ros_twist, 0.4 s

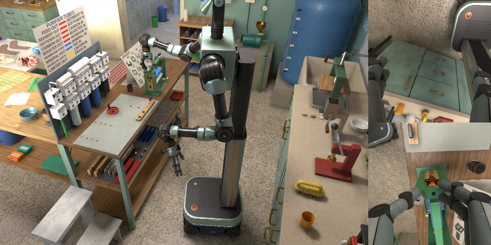R 535 -501 253, -1 -3 -100, 97 -25 0, 28, tips 0 -23 145, 12 22 146, -12 22 147. L 222 313 77, -36 17 -92, -5 -99 -16, 126, tips 0 75 145, 12 -74 147, -12 -74 147. Base. Camera 106 1448 1293, 6 -78 -62, -100 -8 -1

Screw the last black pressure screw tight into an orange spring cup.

right_twist: {linear: {x: -0.005, y: 0.028, z: -0.022}, angular: {x: -0.03, y: -0.01, z: 0.00}}
right_gripper: {position: 0.028}
right_thumb: {thumb_x: 0.000, thumb_y: 0.000, thumb_z: 0.000}
right_index: {index_x: 0.000, index_y: 0.000, index_z: 0.000}
right_middle: {middle_x: 0.000, middle_y: 0.000, middle_z: 0.000}
left_twist: {linear: {x: 0.002, y: 0.000, z: 0.000}, angular: {x: 0.00, y: 0.00, z: 0.00}}
left_gripper: {position: 0.126}
left_thumb: {thumb_x: 0.000, thumb_y: 0.000, thumb_z: 0.000}
left_index: {index_x: 0.000, index_y: 0.000, index_z: 0.000}
left_middle: {middle_x: 0.000, middle_y: 0.000, middle_z: 0.000}
cmd_vel: {linear: {x: -0.001, y: 0.001}, angular: {z: -0.001}}
